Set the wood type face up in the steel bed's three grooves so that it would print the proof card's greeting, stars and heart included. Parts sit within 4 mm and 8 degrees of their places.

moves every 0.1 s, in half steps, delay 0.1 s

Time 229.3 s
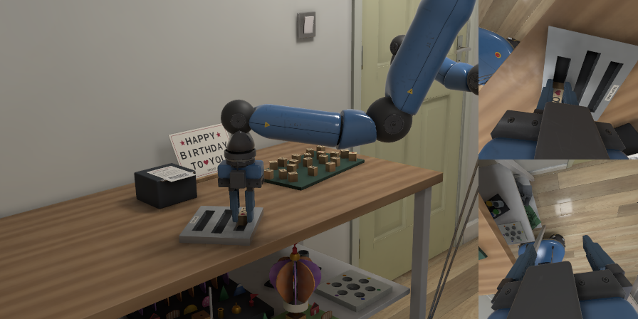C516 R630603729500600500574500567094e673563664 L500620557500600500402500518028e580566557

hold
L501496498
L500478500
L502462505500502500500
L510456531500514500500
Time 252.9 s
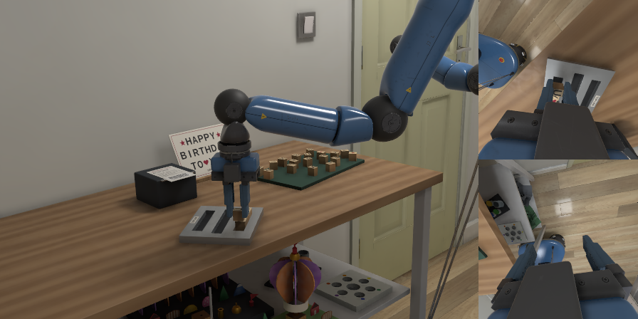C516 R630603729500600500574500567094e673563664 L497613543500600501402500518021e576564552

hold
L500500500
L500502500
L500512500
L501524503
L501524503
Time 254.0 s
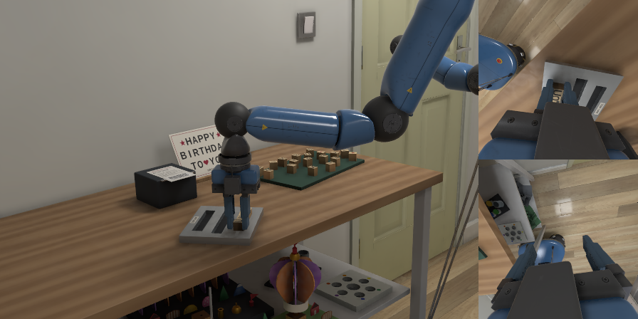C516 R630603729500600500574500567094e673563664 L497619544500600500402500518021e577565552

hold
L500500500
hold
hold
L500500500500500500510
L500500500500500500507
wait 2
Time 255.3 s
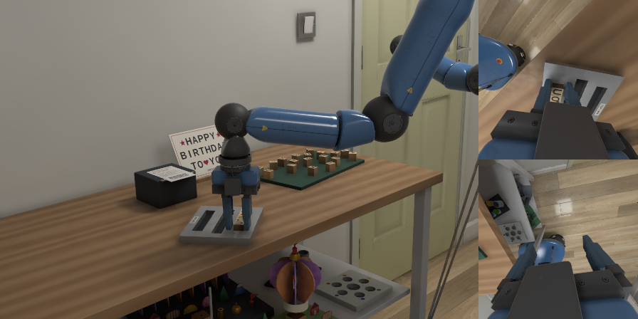C516 R630603729500600500574500567094e673563664 L497620544500600500402500518028e577565552

L522462549500506500500
L536470575500508500500
L543478595500510500500
L548484606500510500500
L548488606501512498500
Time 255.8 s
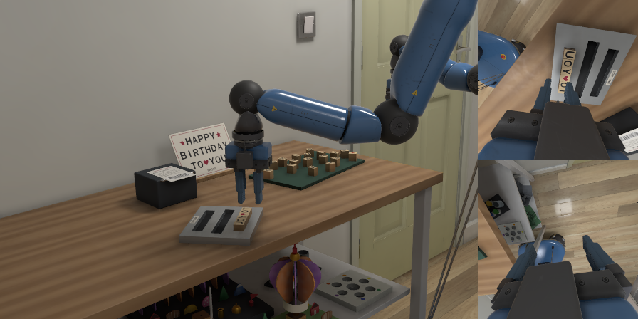C516 R630603729500600500574500567094e673563664 L504611559499600500403499524028e583568557

L548492606501512498500
L547496607500510500500
L549496608500510500500
L550498606501512498500
L547498607501512498500
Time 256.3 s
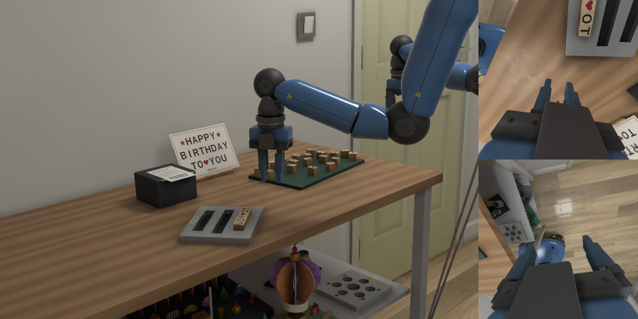C516 R630603729500600500574500567094e673563664 L519608592499600499406500535028e592570565

L547498609503510499500
L547496607502510501500
L547496607502510501500
L547498609501512498500
L547498607501512498500
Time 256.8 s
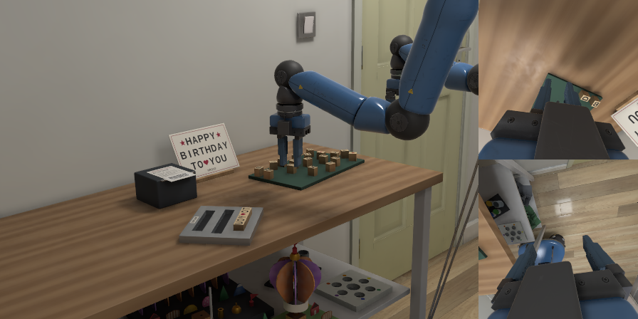C516 R630603729500600500574500567094e673563664 L531608618499600500410500544028e594569573

L547498609502510501500
L547498607502510501500
L547498607501510498500
L547500609501512498500
L547502607502512501500
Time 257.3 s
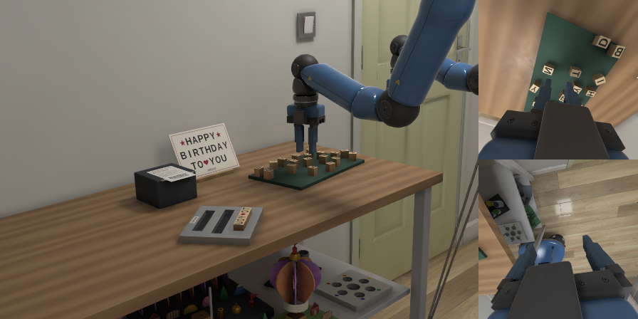C516 R630603729500600500574500567094e673563664 L546607651500600499416501554028e592565587

L547506607502510501500
L544510600502510501500
L540512588502510501500
L531514567501506498500
L518514543501504498500
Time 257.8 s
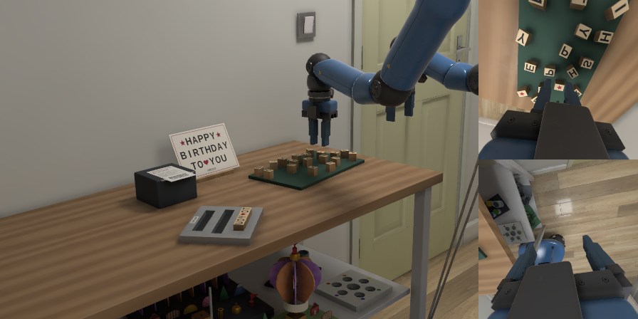C516 R630603729500600500574500567094e673563664 L558610678500600499422500562028e592556604

L509510522
L504502508502502501500
hold
hold
L500500500
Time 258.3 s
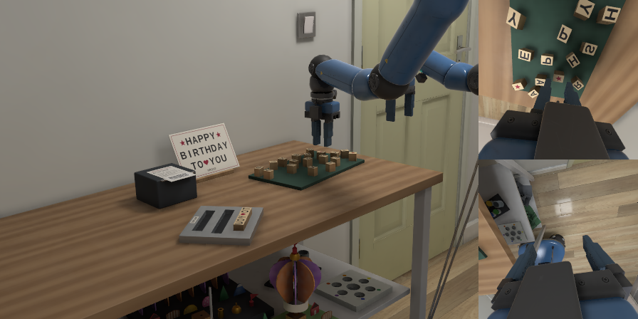C516 R630603729500600500574500567094e673563664 L560612683500600500423500563028e592553609

L500508500
L500522500
L499530497
L498528499
L500520500
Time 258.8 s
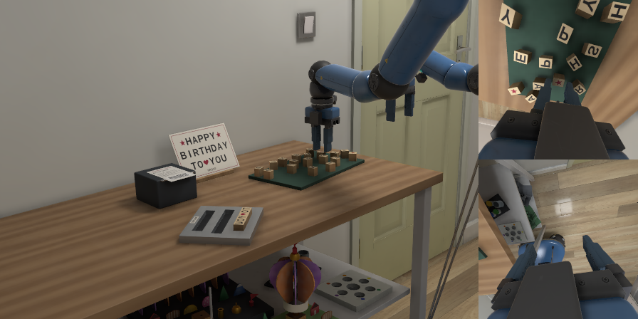C516 R630603729500600500574500567094e673563664 L560617682500600500423500563028e592553609

L500512500
L500506500500500500472
hold
hold
hold
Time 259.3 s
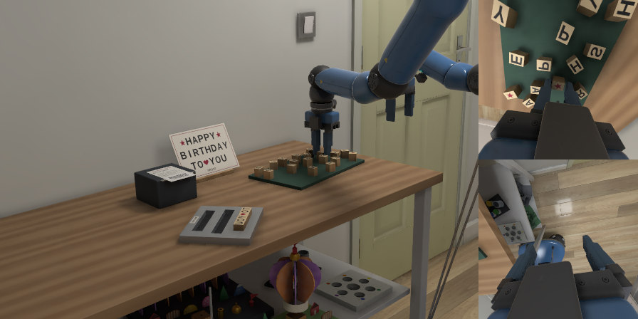C516 R630603729500600500574500567094e673563664 L560619683500600500423500563028e592553610

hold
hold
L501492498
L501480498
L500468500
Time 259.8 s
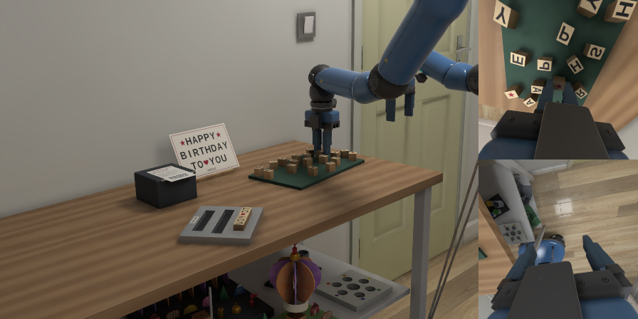C516 R630603729500600500574500567094e673563664 L560618682500600500423500563021e592553610

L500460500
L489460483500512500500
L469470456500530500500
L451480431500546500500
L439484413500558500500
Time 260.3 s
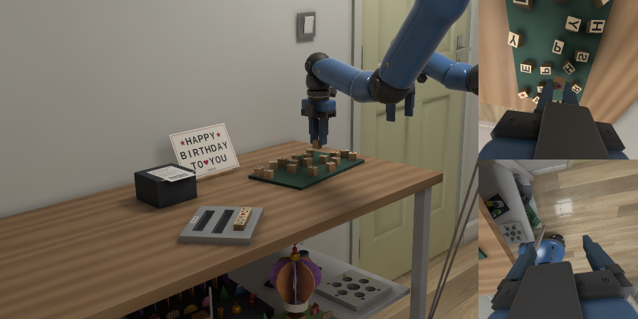C516 R631604729500600500574500567094e673563664 L555609676500600500433499575022e592555606

L433490405498564499500
L433494405498564499500
L432498406500564500500
L432500406500564500500
L432500406497564501500
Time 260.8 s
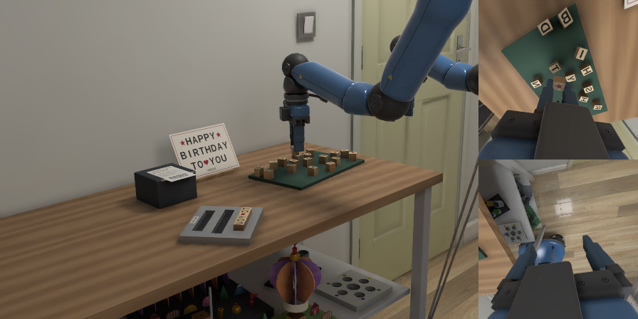C516 R630603729500600500574500567094e673563664 L537607650500600501487499599021e588562591

L433500405497564501500
L433500405500564500500
L432498406500566500500
L432500406499566502500
L432500406499564502500
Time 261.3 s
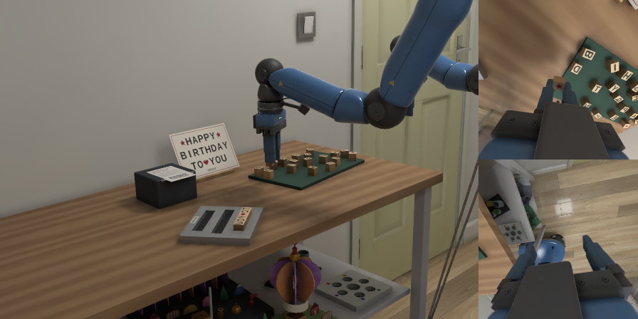C516 R630603729500600500574500567094e673563664 L518607624500600501547499588021e583564580

L432500406498564499500
L432500406498564499500
L432500406499564502500
L432500406499564502500
L432502406499566502500
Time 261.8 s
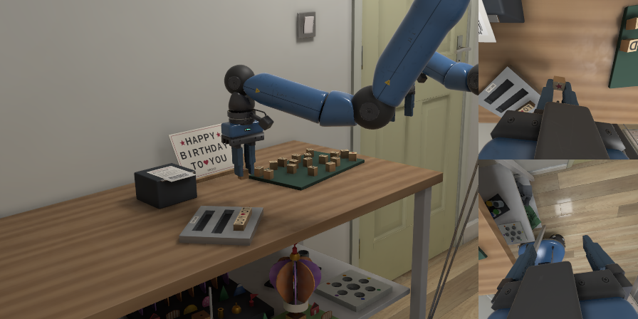C516 R630603729500600500574500567094e673563664 L499607598500600500589499546021e575562572

L432508406500564500500
L437514412500560500500
L447518425499554502500
L460518442499542502500
L473516464499528502500
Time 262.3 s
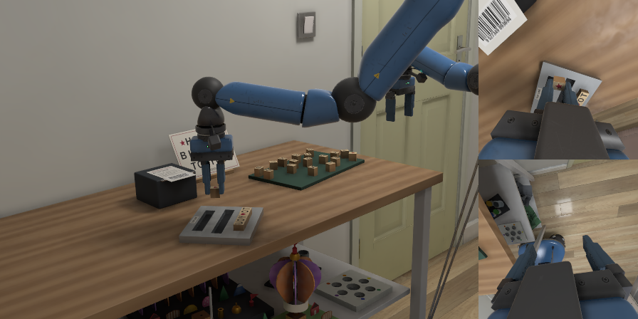C516 R630603729500600500574500567094e673563664 L483611574501600500600499492021e562556564

L485512482499516502500
hold
hold
hold
L500500500
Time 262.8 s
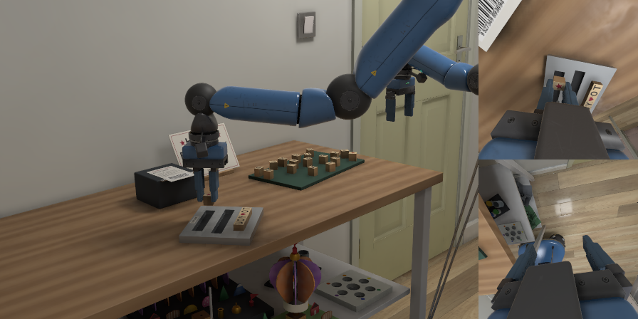C516 R630603729500600500574500567094e673563664 L480613571500600500598500482021e559554563

hold
hold
L500512500
L502524501
L502524501
L500518500
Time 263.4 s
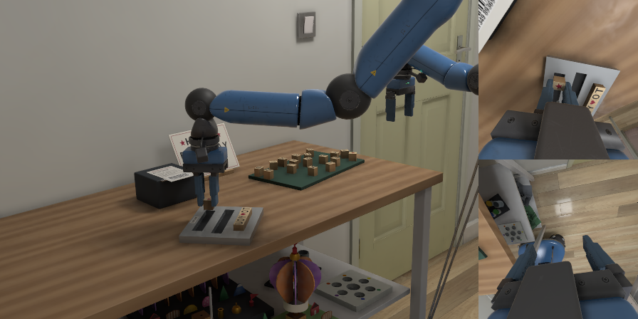C516 R630603729500600500574500567094e673563664 L480616571500600500598500482021e559554563

L500516500
L500514500
L501510503
L500506504
hold
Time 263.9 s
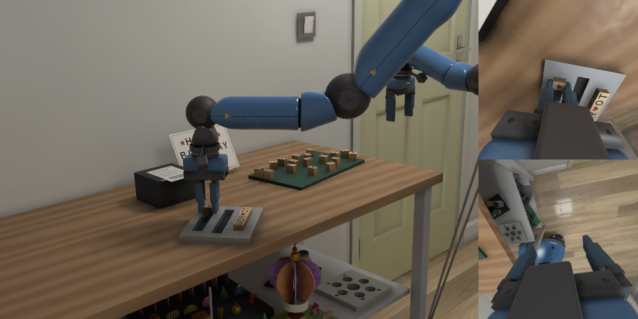C516 R630603729500600500574500567094e673563664 L480620571500600500598500482021e559554563

L501502503
hold
hold
L502502501500500500510
L502502501500500500507
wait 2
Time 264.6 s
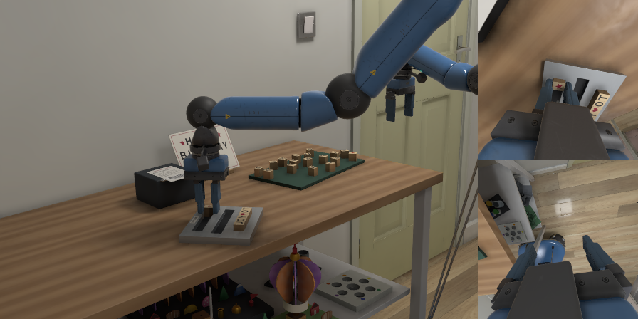C516 R630603729500600500574500567094e673563664 L480620572500600500598500482031e559554563

L500488500
L500468500
L508458514500502500500
L521460540500508500500
L534466568500510500500
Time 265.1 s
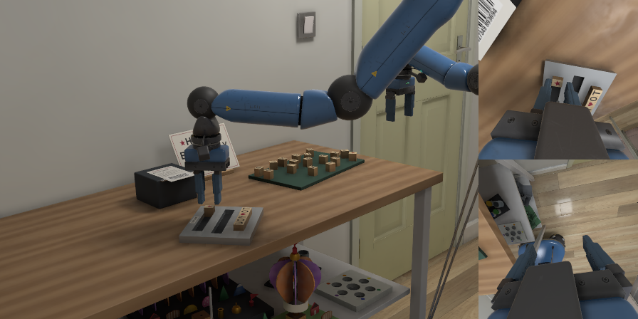C516 R630603729500600500574500567094e673563664 L480615573500600500598500481028e560555563

L544474587501512498500
L550482595501514498500
L549490597500514500500
L549494597500512500500
L551496598501512498500
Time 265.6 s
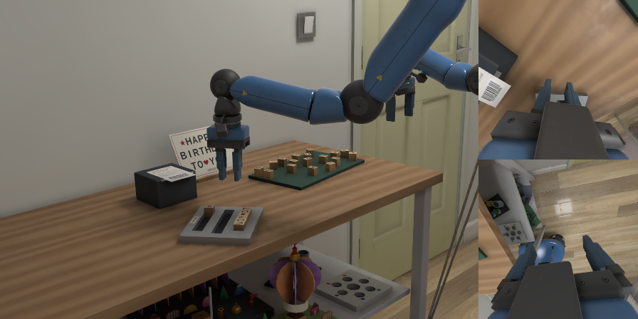C516 R630603729500600500574500567094e673563664 L494608599500600500595500468028e568559572

L551496598501514498500
L549496597500514500500
L549496597502512501500
L549496597502512501500
L549496597500514500500
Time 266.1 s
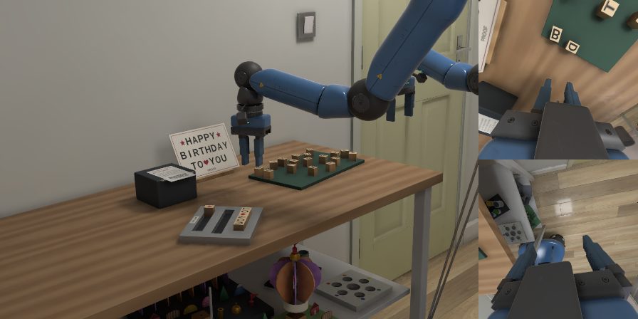C516 R630603729500600500574500567094e673563664 L508608626500600500590500457028e574559582

L549496597501514498500
L550500595501512498500
L549504597502512501500
L547508590502512501500
L541512579500512500500
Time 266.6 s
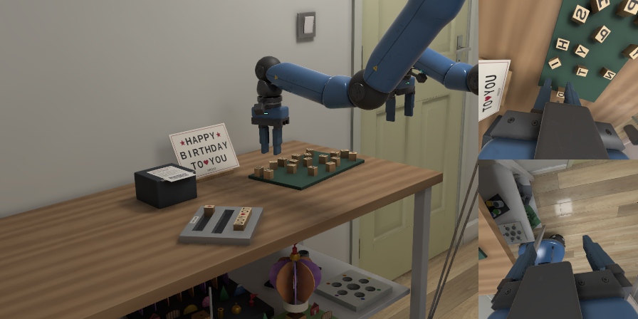C516 R630603729500600500574500567094e673563664 L521608653500600500584500446028e577556595

L531516561500510500500
L519516539
L510512519503502499500
L504504506
hold
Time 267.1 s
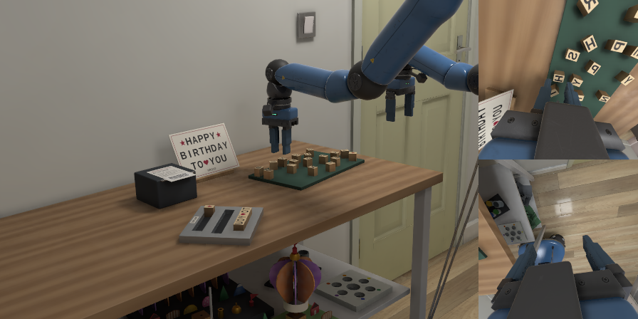C516 R630604729500600500574500567094e673563664 L528612665500600500581500441028e578551603

hold
hold
L500516500
L500530500
L500530500
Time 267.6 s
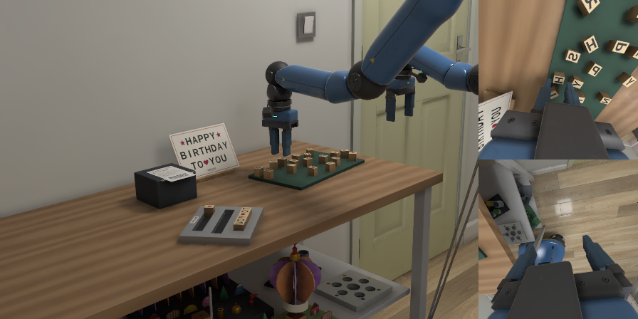C516 R630603729500600500574500567094e673563664 L528614665500600500581500441028e578551603

L500524500
L501516498
L501508498500500500472
hold
hold
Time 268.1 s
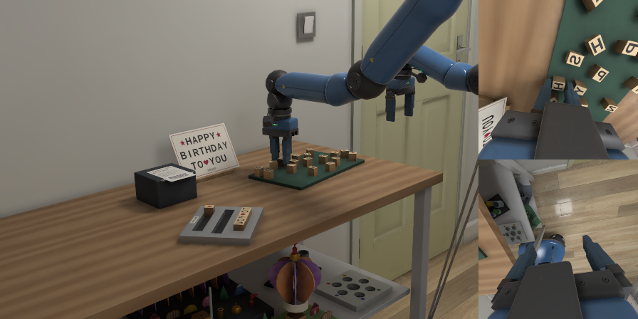C516 R630603729500600500574500567094e673563664 L528619665501600500581500441028e577551603

hold
hold
L500500500
L500498500
L500486500
L500472500
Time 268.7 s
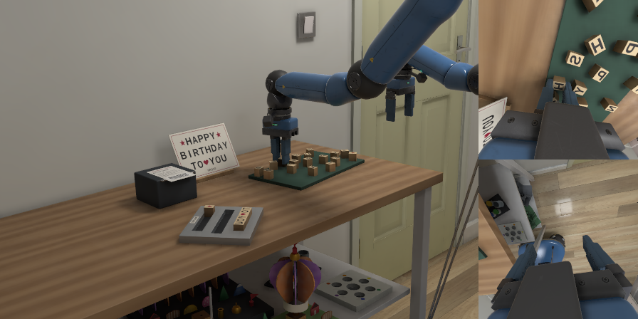C516 R630603729500600500574500567094e673563664 L528619665500600500581500441021e577551603

L500464500
L498460495
L486464469500496500500
L470472438500492500500
L458482412500490500500
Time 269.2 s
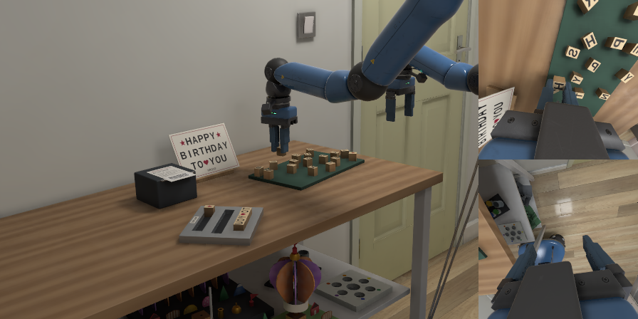C516 R630604729500600500574500567094e673563664 L526610663500600500581500442021e578552601

L452488399498488499500
L449494396498486499500
L449496398500486500500
L450500398500486500500
L450500398497488501500
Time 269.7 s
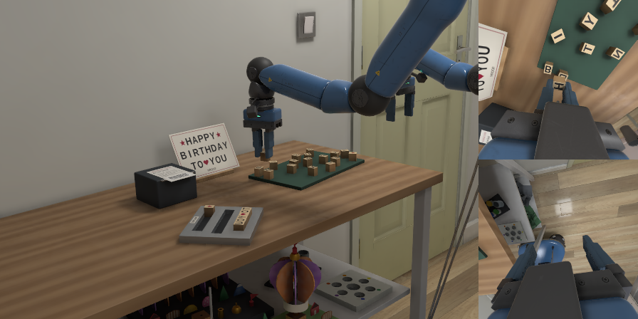C516 R630603729500600500574500567094e673563664 L513607636501600501588500452021e576559587

L449500396497488501500
L449498396500486500500
L449498398500486500500
L450500398499486502500
L451500396499488502500
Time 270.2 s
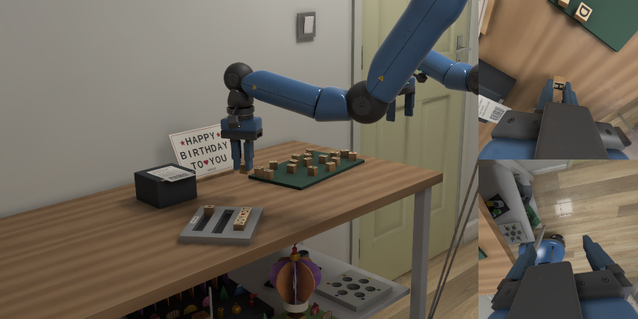C516 R630603729500600500574500567094e673563664 L499607607501600501593500464021e571560576

L449500396498488499500
L449504398498486499500
L450510400499486502500
L456516413499488502500
L465520427500490500500
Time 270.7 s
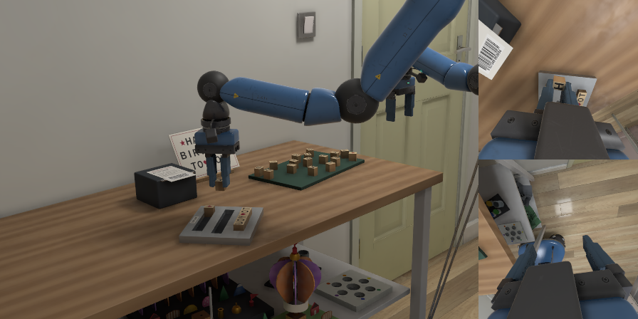C516 R630603729500600500574500567094e673563664 L485608579500600500597500476021e563557566

L476520450500494500500
L486516469499496502500
L492508486
L499502497
hold
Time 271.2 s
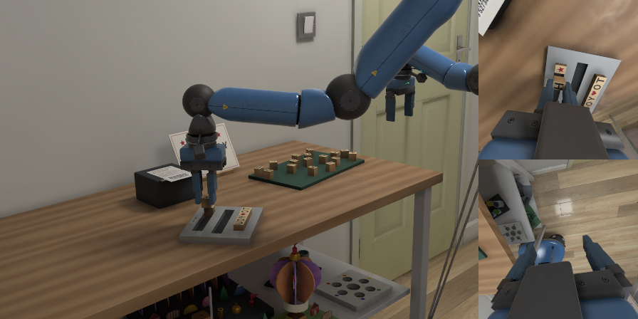C516 R630603729500600500574500567094e673563664 L479613566500600500598500481021e559554561

hold
L502514501
L502526501
L502524501
L500518500
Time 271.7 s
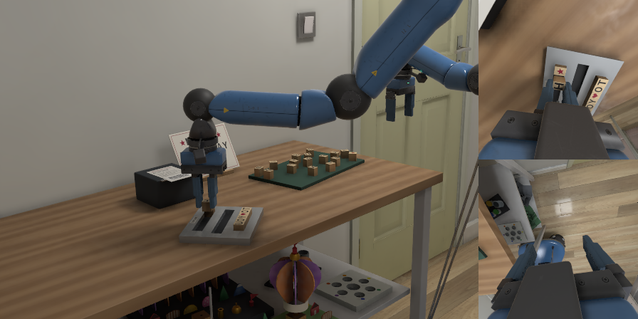C516 R630603729500600500574500567094e673563664 L479616567500600500598500481021e559554561

L500514500
L500514500
L501512503
L502506507
L502502505
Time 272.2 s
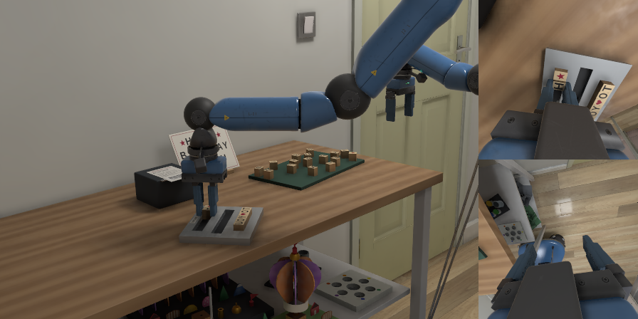C516 R630603729500600500574500567094e673563664 L479620567500600500598500481021e559554561

hold
hold
L502502501501500498510
L502502501501500498507
hold
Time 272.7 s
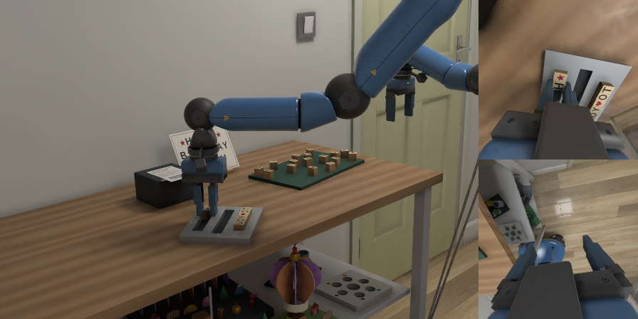C516 R630603729500600500574500567094e673563664 L479620567500600500598500481021e559553561

hold
hold
hold
L498486499
L498468499
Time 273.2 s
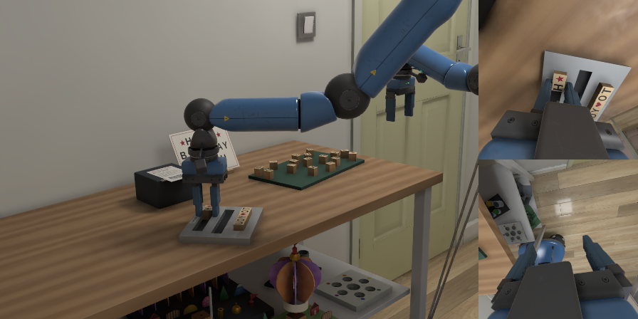C516 R630603729500600500574500567094e673563664 L479620568501600500598500481028e558553561

L511460515
L536464541500496500500
L555470565500494500500
L568476581500494500500
L576484588500494500500
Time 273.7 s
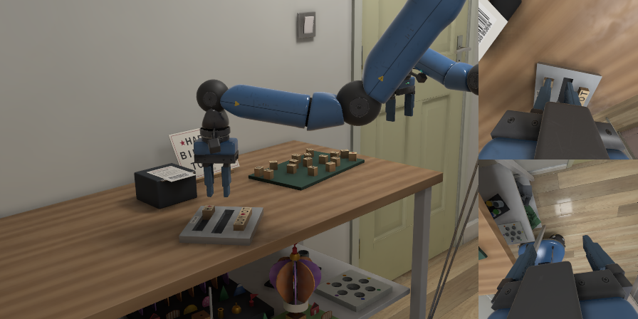C516 R630603729500600500574500567094e673563664 L488611578500600500599500484028e565558564

L577490591500494500500
L575492590501494498500
L575494590501492498500
L575496592500492500500
L576498593501494498500
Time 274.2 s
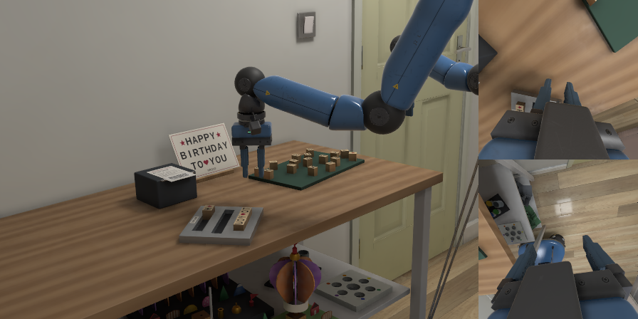C516 R630603729500600500574500567094e673563664 L509608603500600500600500491028e580565571

L577498591501494498500
L575496590500494500500
L575498590500494500500
L575498590501492498500
L575498592503492499500
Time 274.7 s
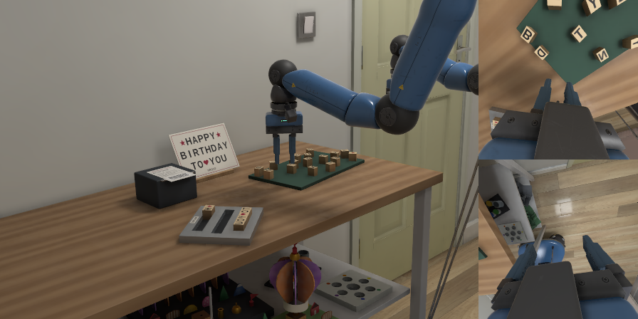C516 R630603729500600500574500567094e673563664 L530608628500600499600500497028e589567577

L575496592503494499500
L575496592500494500500
L575498592500494500500
L575500590501494498500
L575500590501494498500
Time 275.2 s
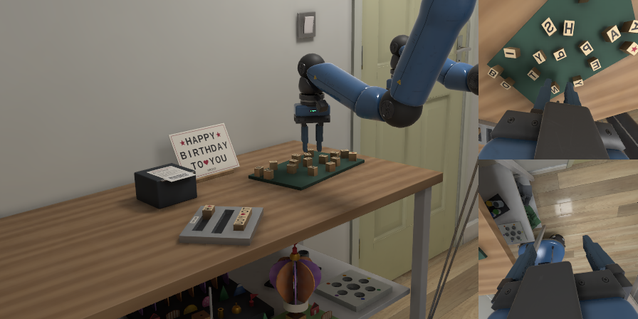C516 R630603729500600500574500567094e673563664 L551607653500600499600500503028e594565587

L575502592502494501500
L575506590502494501500
L569510583501494498500
L560512574501494498500
L547514556
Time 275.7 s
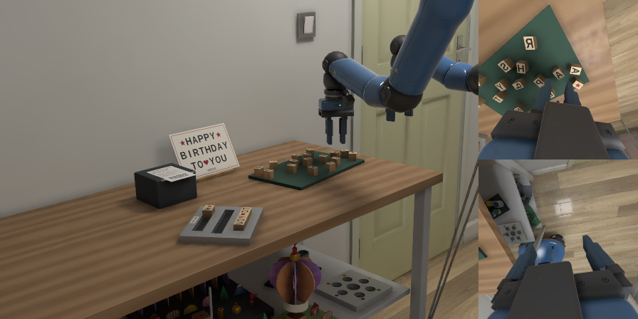C516 R630603729500600500574500567094e673563664 L571609678500600499600500509028e598560602

L531514537502498501500
L516508519
L506502507
hold
hold
